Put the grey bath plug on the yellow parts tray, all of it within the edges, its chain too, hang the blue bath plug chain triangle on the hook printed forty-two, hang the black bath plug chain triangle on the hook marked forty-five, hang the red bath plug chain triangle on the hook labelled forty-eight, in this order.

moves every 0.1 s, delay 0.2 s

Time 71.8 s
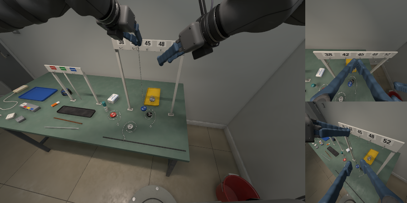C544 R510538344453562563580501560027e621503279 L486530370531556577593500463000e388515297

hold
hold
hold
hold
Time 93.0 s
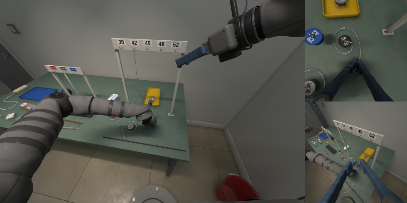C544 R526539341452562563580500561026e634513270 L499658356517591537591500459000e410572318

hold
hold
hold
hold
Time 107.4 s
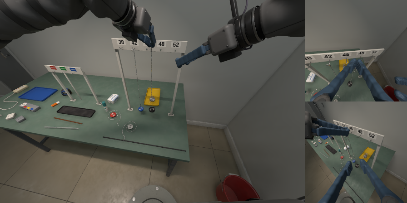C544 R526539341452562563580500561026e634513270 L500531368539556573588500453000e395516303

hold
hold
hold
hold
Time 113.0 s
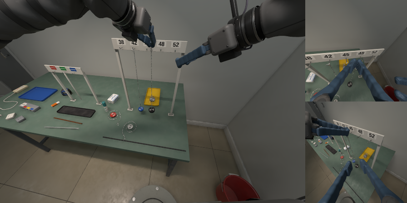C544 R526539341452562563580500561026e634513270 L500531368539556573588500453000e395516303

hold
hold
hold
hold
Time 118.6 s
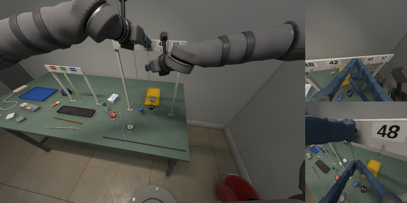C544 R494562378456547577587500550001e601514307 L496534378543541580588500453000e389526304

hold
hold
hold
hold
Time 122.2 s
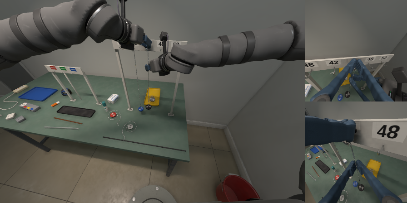C544 R494562378456547577587500550001e601514307 L496534378543541580588500453000e389526304

hold
hold
R500500500 L500499500
R500502500
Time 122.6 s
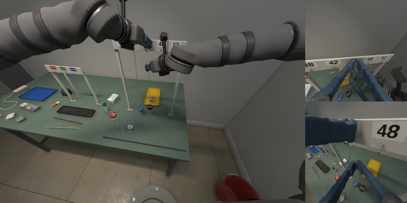C544 R494562378456547577587500550001e601514307 L496534378543541580588500453006e389526304

R500504500 L499497499
R500507500 L499494497
R500509500 L497493494
R500510500 L494492490
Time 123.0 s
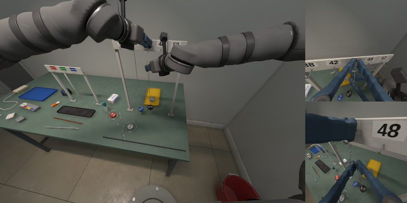C544 R494562378456547577587500550001e601515307 L496534378543541581588500453006e389526304

R500511500 L490493484
R500511500 L485494478
R500511499e498503502 L481496475
R500511500 L481497474
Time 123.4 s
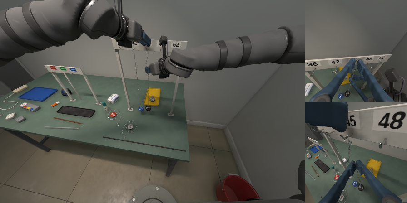C544 R494565378456547577587500550001e601517308 L494531375543541580588500453006e387525302

R500509500 L484498478
R500508500 L488498483
L493500490
L496500495
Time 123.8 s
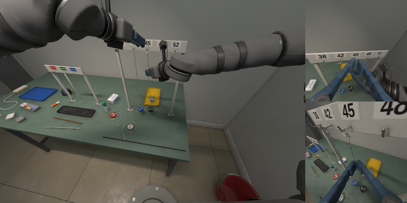C544 R494569378456547577587500550001e601518309 L488530367543540581588500453006e381525297

hold
R500501500
hold
hold
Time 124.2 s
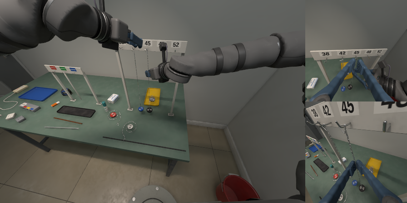C544 R494570378456547577587500550001e601519309 L486530364543541581588500453006e379525295

R500500500499500500524 L500500500
hold
hold
hold
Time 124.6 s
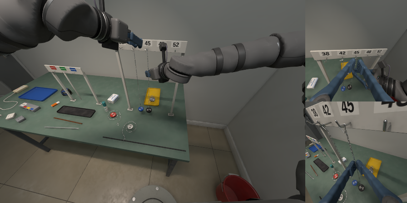C544 R494570378456547577587500550001e601519309 L486530364543541580588500453006e379525295

hold
hold
L500500500500500500517
R502500498 L498501496
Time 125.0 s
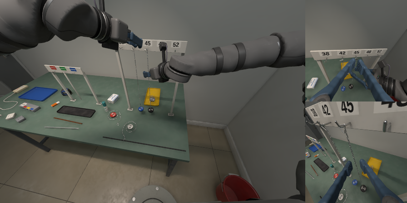C544 R494570378456548576587500550025e601519309 L486530364543541580588500453006e379525295

R503500494 L495503491500500500527
R507499488 L489507481
R511497481 L482513472499500501533
R517493474 L476525468496499502500e476507477
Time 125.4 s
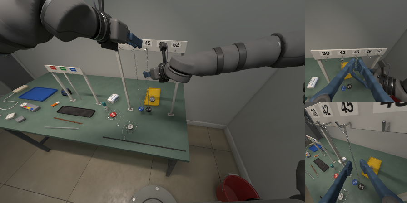C544 R494570377456548576587500550025e602519309 L486530363543541580588500453006e379525294

R523489470 L472538470493499504506e475510476
R529482469499500499500 L471554479490497505500e479514481
R534476470498500499500 L470566489487496507504e483518487
R538470471497500498500 L470575497484495508500e488520493
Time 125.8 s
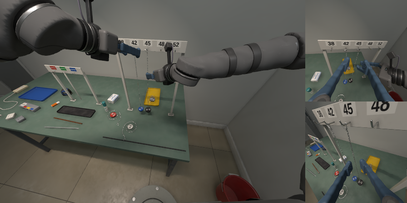C544 R499568370456547576587500550025e607518305 L479537354542544580589500453045e372527288

R540466471496500498500 L470579501483494508500e491521497
R541463472496500498500 L470581502482494508500e494521499
R541462472496500498500 L470581503483493507500e495521501
R541462472496500498500 L470580503483492507500
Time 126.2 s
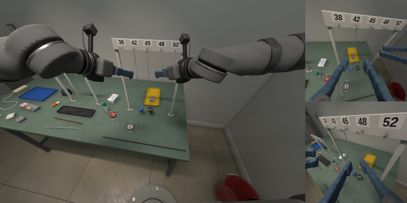C544 R511560360457550575587500550025e619514292 L469560352534559573591500458049e366534285

R541462472496500497500 L470580503484492506500
R541462472496500497500 L470580503484491506500
R541462472496500498500e525509457 L469581503485491505500
R539464474496500498500e522511463 L469581503485491505500
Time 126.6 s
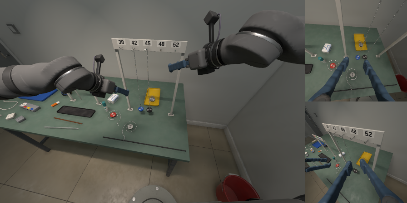C544 R524548351458553573587500550025e630513276 L460586353524574563594500465049e365541285

R535468476496500498500e518515473 L470580503486491504500
R527475481 L470579503487491504500
R520482487 L470579503488491503500e503526504
R512489493 L472574502490491502500e503525504
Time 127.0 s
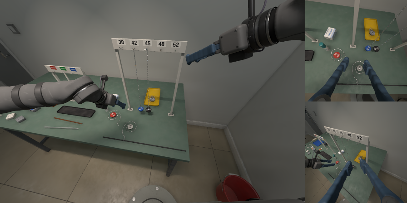C544 R537536342459557571587500550025e638517264 L450612354514584552597499475049e365550286

L475568502492491502500
R502498499499500500500 L480553501494493501500
L486537501496495501500
L492521500
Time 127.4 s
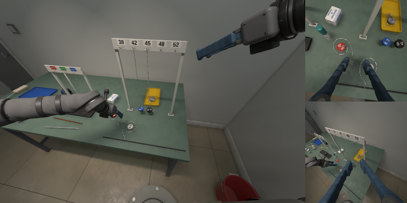C544 R542531338460558570587500550025e640520260 L441637355507591542599500485049e366559288

L496510500
hold
hold
hold
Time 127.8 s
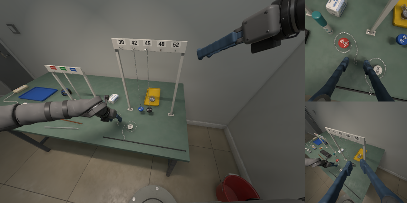C544 R542531338460559570587501550025e640520260 L437646356504592539599500489049e366563288

hold
hold
L500503503500500500460
L500506505500500500460
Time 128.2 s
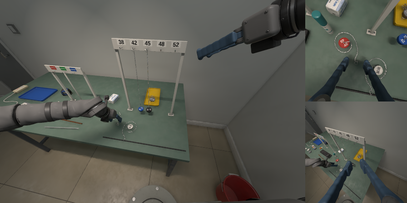C544 R542531338460559570587501550025e640520260 L437647356504592539599500489049e366563288

L500512510500500500460
L500517513
L500520514
L500520511500501500460
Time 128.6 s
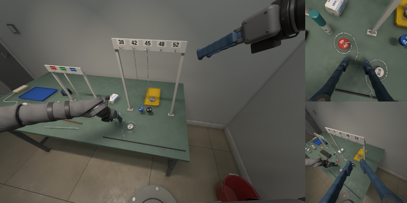C544 R542531338460559570587501550025e640520260 L437649358504592539599500489049e367564289

L500517507
L500515504
L500512501
L500509501
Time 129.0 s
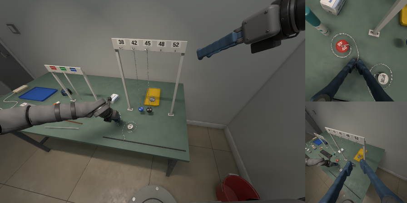C544 R542531338460559570587501550025e640520260 L437655361504592538599500488004e369567291

L500507500
L500505500
hold
hold
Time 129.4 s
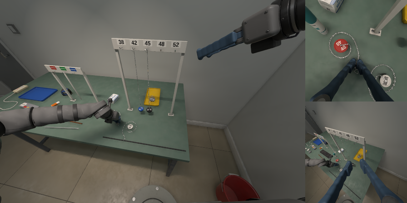C544 R542531338460559570587501550025e640520260 L437658361504592539599500488004e370569291

L500503500500500500495
hold
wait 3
L500502500
hold
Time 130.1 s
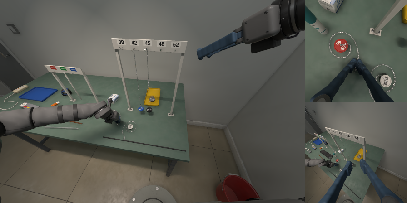C544 R542531338460559570587501550025e640520260 L437658361504592539599500488000e370569291

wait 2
L500500500
L500497500
L500491500
L500483500
L499474502501501500500e495484497
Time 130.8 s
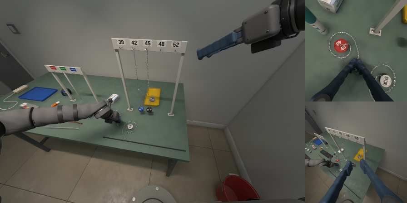C544 R542531338460559570587501550025e640520260 L437658361504592539599500488000e370569291

L498465503502502499500
L496453506505503498500
L494442508506505498500
L492433511509507497500
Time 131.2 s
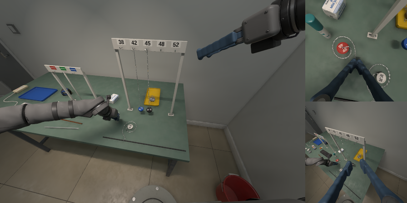C544 R542531338460559570587501550025e640520260 L437649362506591540599500487000e368565290

L491427513510508497500
L491424514511509497500e483474474
L490422515511509497500
L491421515511510496500
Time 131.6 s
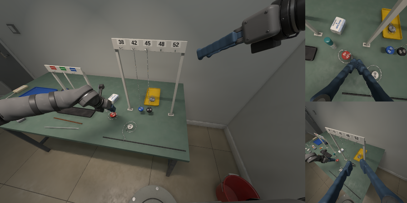C544 R542531338459559570587501550025e640520260 L434628365511587548598498480000e363558284

L490422514511509496500
L490421514511509496500
L490421514511509496500
L490421513511509496500e494484484
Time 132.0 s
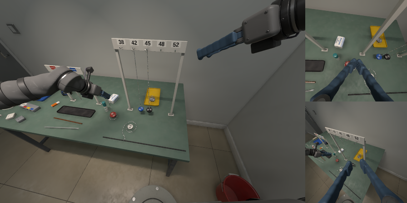C544 R542531338459559570587501550025e640520260 L431602370520580557595498469000e358551276

L490423513511509497500e495484486
L491427512511509497500
L492433511510508497500
L494445509508506497500
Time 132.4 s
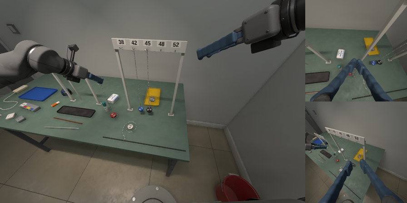C544 R542531338459559570587501550025e640520260 L428577375529571564591499459000e356546270

L496457506505504498500
L500469503503502499500
L503476501
L509481498
